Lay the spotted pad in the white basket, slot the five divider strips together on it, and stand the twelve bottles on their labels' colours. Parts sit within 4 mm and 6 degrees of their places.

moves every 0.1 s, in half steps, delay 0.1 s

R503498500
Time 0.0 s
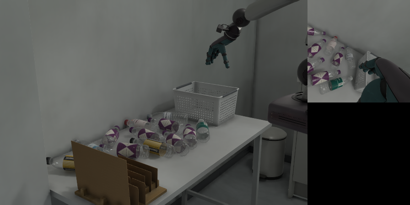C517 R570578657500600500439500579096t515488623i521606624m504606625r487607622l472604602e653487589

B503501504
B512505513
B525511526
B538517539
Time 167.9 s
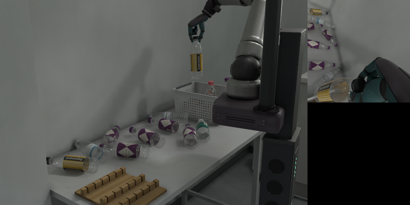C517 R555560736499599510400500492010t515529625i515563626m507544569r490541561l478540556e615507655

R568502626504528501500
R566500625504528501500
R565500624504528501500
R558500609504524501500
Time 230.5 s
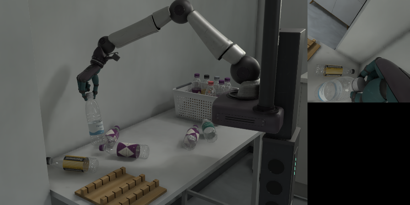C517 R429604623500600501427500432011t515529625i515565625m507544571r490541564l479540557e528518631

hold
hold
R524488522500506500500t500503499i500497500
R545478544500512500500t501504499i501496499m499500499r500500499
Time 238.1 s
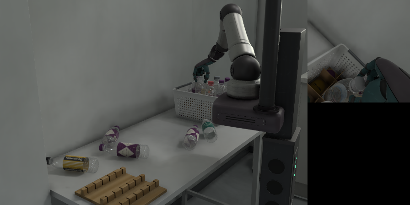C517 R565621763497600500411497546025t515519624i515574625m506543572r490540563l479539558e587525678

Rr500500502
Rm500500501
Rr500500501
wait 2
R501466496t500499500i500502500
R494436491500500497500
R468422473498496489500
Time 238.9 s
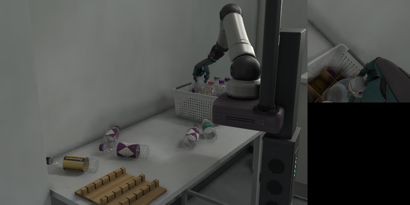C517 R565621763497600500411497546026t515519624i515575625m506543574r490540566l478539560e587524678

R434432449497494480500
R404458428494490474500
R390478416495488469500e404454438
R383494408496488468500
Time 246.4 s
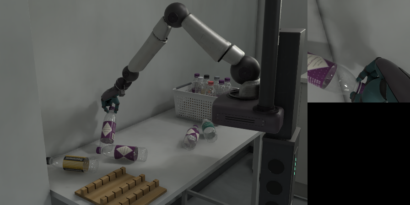C517 R445633671504595531401500512012t515527625i515564626m507544569r490541561l478539556e524519625

R498376457462500505500m499500501e566444514
R498382464465500505500e558454511
R499394470469500503500m500500501e549464507
R499422477477500501500i500498499m500500501l500500501
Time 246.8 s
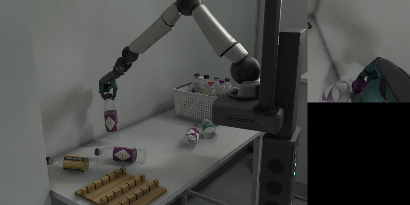C517 R444614662501599510401500512012t515527624i515564626m506543571r490541563l479540557e536509628

R499454487r500500501
hold
hold
R503498502499500502500
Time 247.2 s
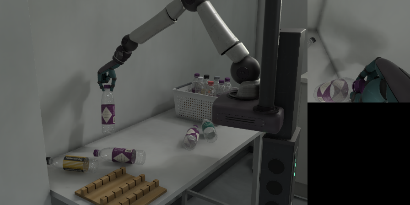C517 R443604659501600500401500512012t515527624i515564625m506543572r490541564l479540558e540506628

R504498501
hold
hold
hold
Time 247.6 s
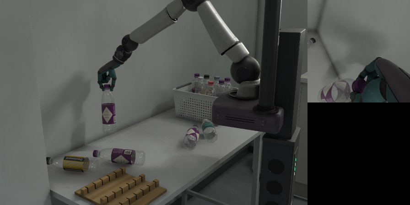C517 R444604659500600500401500512012t515527624i515564625m506543572r490541564l479540558e541506629

hold
hold
R521486522500506500500t500504499i501496499r500500499l500500499
R541474543500510500500t500505499i501495499m500500499r500500498l500500498
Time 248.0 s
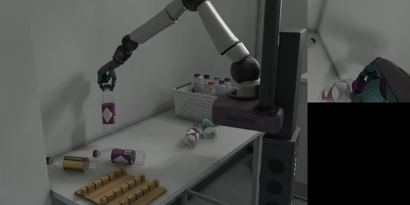C517 R444604659500600500401500512012t515527624i515564625m506543572r490541564l479540558e541506629

R567458569500518500500m500500498
R582452582500520500500r500500498
R589446592500524500500m500500498l501500499
R591446593500524500500
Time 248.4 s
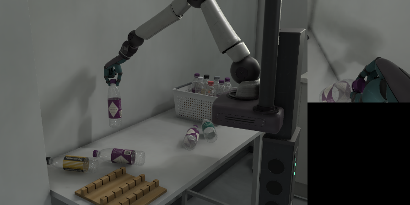C517 R452598668500600500402500520011t515528624i516564625m506543570r490541562l478540556e547502629

R591444593500524500500
R591444593500524500500
R591444593500524500500
R591446593500524500500
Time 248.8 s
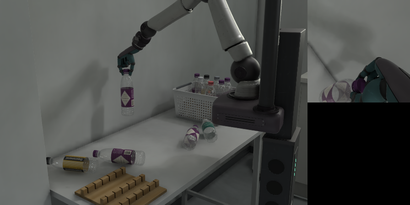C517 R466589683500600500406499533011t515528624i516564625m506543569r490541561l479540556e556497629

R591446593502524501500
R591444593502524501500
R591444593500524500500
R591444593500524500500
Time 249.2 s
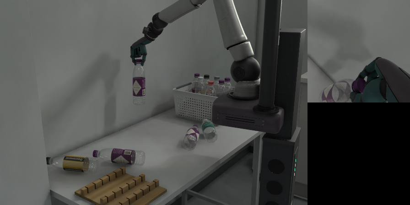C517 R481581699499600501411499546011t515528624i516564625m506543569r490541561l479540556e563495629

R589444592500524500500
R591446590501524498500
R592444591501524498500
R592444591500524500500e504502515
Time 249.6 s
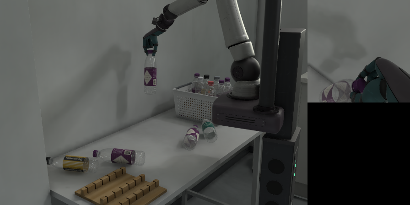C517 R496572714499600501418499558011t515528624i516564625m506543569r490541561l479540556e567494630

R591448593502524501500
R591454593502524501500
R594464595502526501500
R596472597500526500500
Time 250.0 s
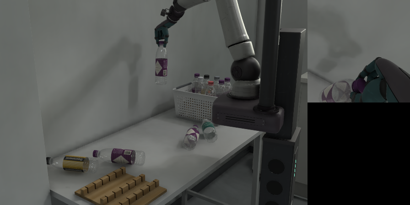C517 R511563730499600501427499569011t515528624i516564625m506543569r490541561l479540556e568494633

R596484599500524500500
R596494599500524500500
R598500601502524501500t501505499i500496499r500501499
R599500599502524501500
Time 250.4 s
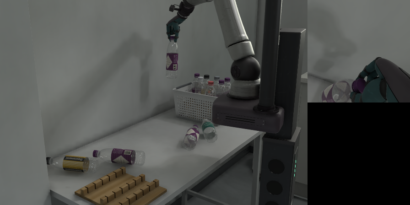C517 R526560746499600501438499578011t515528624i516564625m506543569r490541561l479540556e568497641

R598502598502524501500
R596502597502524501500
R585502584502522501500
R569500568501518498500
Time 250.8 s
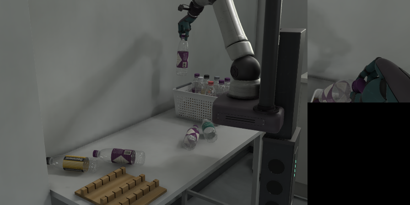C517 R542560763499600502449498586011t515528624i515564625m506543569r490542561l479540556e569503652

R543498540
R522498518
hold
hold
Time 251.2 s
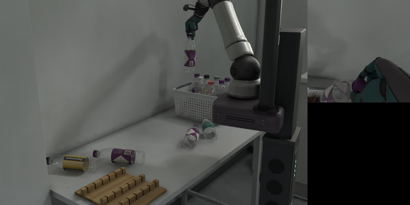C517 R551560772499600502456498590011t515528624i515564625m506543569r490542561l479540556e571508660

R502498497502500501500
hold
hold
R500498497
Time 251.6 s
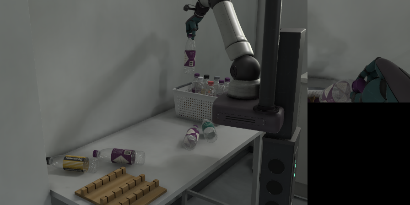C517 R552561772499600502456498590011t515528624i515564625m506543569r490542561l479540556e571508660

hold
hold
hold
R501524496504500491500
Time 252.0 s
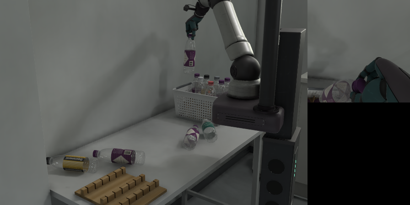C517 R551561773499600502456497590011t515528624i515564625m506543569r490542561l479540556e571508660

R501554496507500483500
R499588494508500481500
R499610494
R501624496
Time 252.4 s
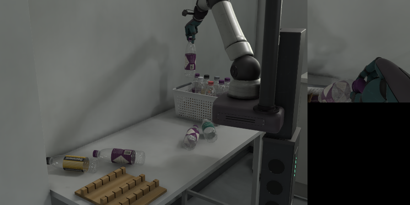C517 R551568772506600505456498590011t515528624i515564625m506543569r490542561l479540555e569508659

R502628497e489524522
R502618497
R502606497
R502590497
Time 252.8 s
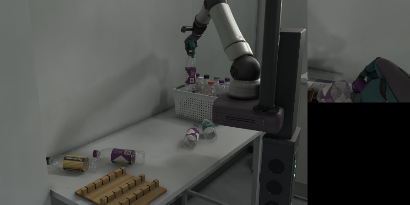C517 R552588772508599506456498590011t516528624i515564625m506543569r490542561l479540555e567511661

R502582497
R500584497
R501588498
R502588497
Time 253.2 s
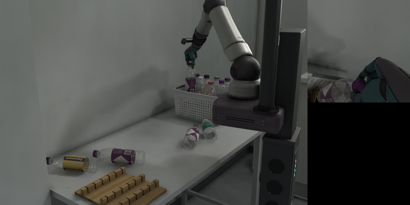C517 R552603772508599506456498590011t516528624i515564625m506543569r490542561l479540555e567515666

R502580497
R500564497
R501548496t500504499i500497499
R501526498t500501500i500499500
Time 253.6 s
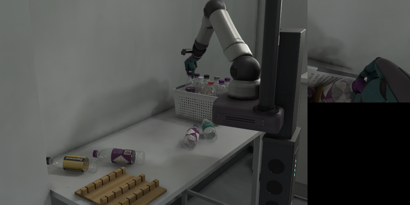C517 R552618772508599506456498590011t516528624i515564625m506543569r490542561l479540555e569520671

Rt500499500i500501500
R501500498t500496500i500503500
Rt500495500i500505500
Rt500491500i500511500m500500502r500500502l500500502
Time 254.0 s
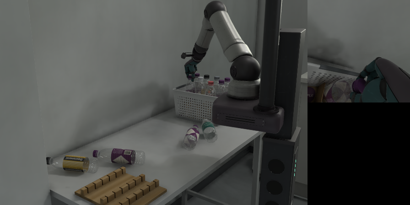C517 R552621772508599506456498590013t515526624i515565626m506543569r490542561l479540555e569521672

Rt500494500i500508500r500499503
Rm500500502r500498503l500499502
Rm500500504r500499503l500500502
Rl500500502
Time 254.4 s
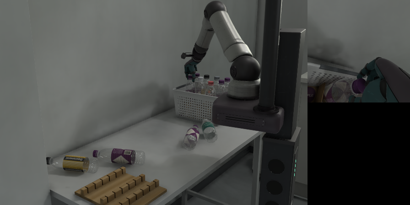C517 R552621772508599506456498590025t515519624i515574626m506543571r490540563l479539557e569521672

hold
Rr500500501
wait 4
R502498494
R500498493
hold
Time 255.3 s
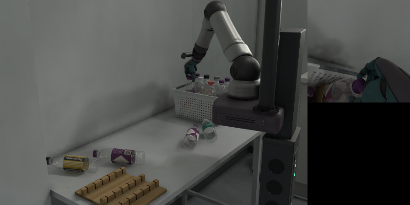C517 R552621772508599506456498590026t515518624i515575626m506543574r490540566l479539559e569521672

hold
hold
hold
R500466497t500499500i500502500
R496436492500498500500
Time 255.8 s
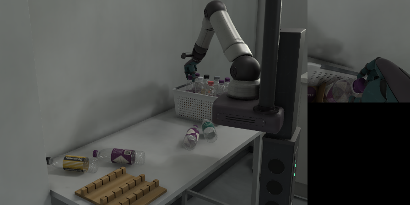C517 R552621772508599506456498590026t515518624i515575626m506543574r490540566l479539559e569521672

R478422465500486500500i500501500
R455434432498472499500
R436460404498458499500
R425480391497452498500e522450454
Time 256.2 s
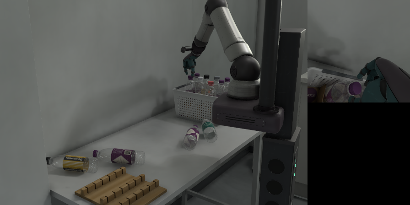C517 R549611768508599507451498587027t515518624i515576626m506543574r490540566l479539559e570514666

R419494385496450499500e523460460
R418498384496450499500e520466465
R419500385497450500500e522472469
R422502384497450500500
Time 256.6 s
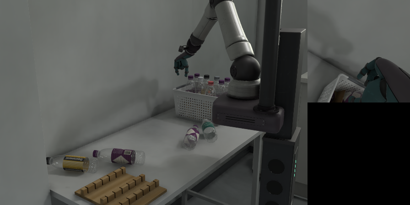C517 R535609750507600507429500570027t515518624i515576626m506543574r490540566l479539559e574507659

R421508386497450500500
R421514386496450499500
R421518386496450499500
R421522386496450499500
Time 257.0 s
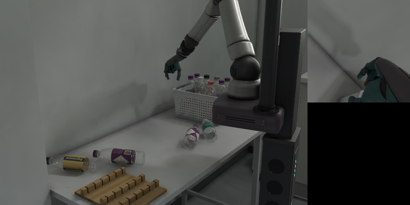C517 R522610731505600507412501547027t515518624i515576626m506543574r490540566l479539559e576503655

R423526387497450500500
R423528387497450500500
R422530389497450500500
R422528389497450500500
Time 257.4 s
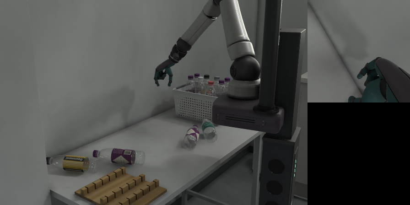C517 R509614712504600507402502520027t515518624i515576626m506543574r490540566l479539559e576504655

R422528389497450500500
R423528387496450499500
R423528387496450499500
R423528387497450500500e445524508
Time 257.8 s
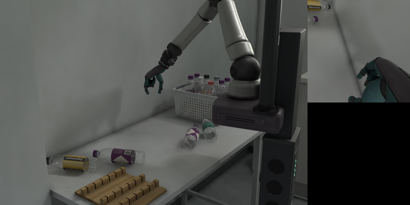C517 R495619694502600506400503491027t515518624i515576626m506543574r490540566l479539559e572506658

R423528387497450500500e441526507
R423528387498450499500
R422528389498450499500
R422528389497450500500
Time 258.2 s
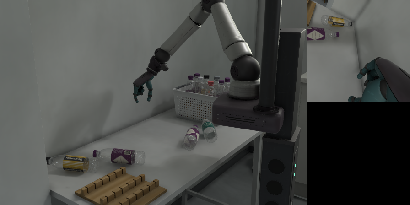C517 R482624676501600505407503463027t515518624i515576626m506543574r490540566l479539559e563510659

R423528390497450500500
R423528390496450499500
R423528390496450499500
R422528389497450500500
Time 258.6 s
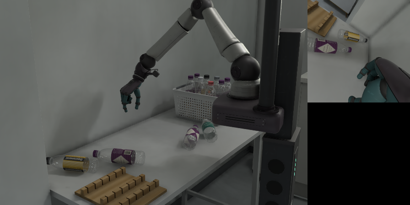C517 R469629657500600504422503438027t515518624i515576626m506543574r490540566l479539559e551517659

R423528387497450500500
R423528387497450500500
R423530390498450499500e407568459
R424532393498452499500e405574451
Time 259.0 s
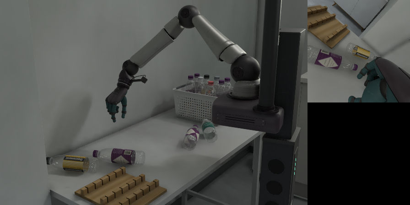C517 R455634639500600502443501418027t515518624i515576626m506543574r490540566l479539559e536526656

R427546395497454500500e407586447
R435560405497458500500
R453574431497468500500
R474574460
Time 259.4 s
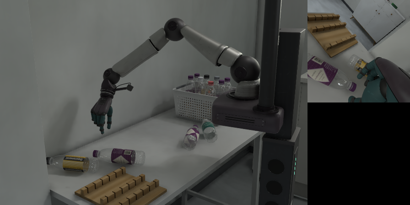C517 R443641621500600501467501405027t515518624i515576626m506543574r490540566l479539559e521540648

R491554484499492502500
hold
hold
hold
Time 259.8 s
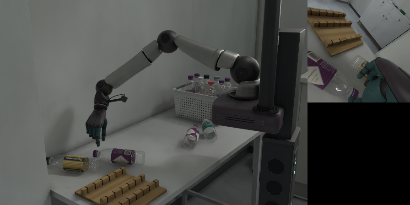C517 R439652616500600500476500403027t515518624i515576626m506543574r490540566l479539559e515550645

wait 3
R503498502
R504498505
hold
R503498502
hold
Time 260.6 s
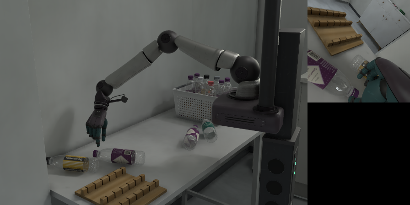C517 R439652616500600500476500403027t515518624i515576626m506543574r490540566l479539559e515550646

hold
R496518499500502500500t500501500i500499500
R488536499
R486554500t500505499i500495499m500500499r500500499
R488556499500502500500t500501500i500499500m500501500r499500500
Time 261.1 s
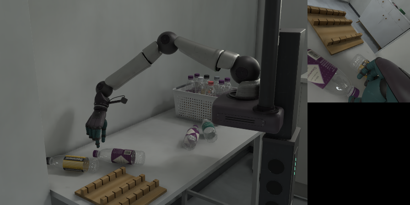C517 R438654616500600500475500403026t515518624i515576626m506543574r490540566l479539559e514552645

R494552498t500504500i500496500m500500499
R498546499t500499500i500501500m500500501r500500501
R502532501t500504500i500496500m500499500r501500500
Rt500499500i500501500m500500501
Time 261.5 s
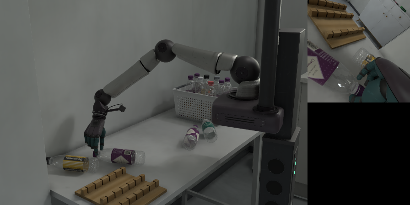C517 R436663616500600500474500403022t515521624i515573625m506543574r490540566l478539559e512560644

hold
Rt500504500i500495500
Rt500504500i500495500r499500500
R503498500t500504500
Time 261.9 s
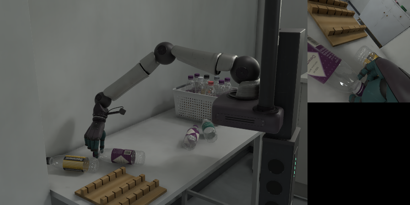C517 R436666616500600500474500403021t515522624i515572625m506543574r491540566l479539559e512562644

Rt500504500i500495500
hold
Rt500503500i500495500
Rt500501500
